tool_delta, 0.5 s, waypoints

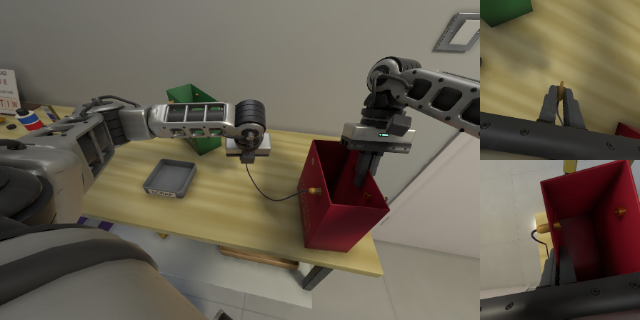R 267 315 265, -5 91 -41, -99 0 12, 3. L 19 390 413, 0 91 41, 100 0 1, 11. Base. Head 33 44. Camera 473, 0 69 72, 100 0 0

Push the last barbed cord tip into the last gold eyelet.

R500500499500500500497 L485525461473500560489 E500500
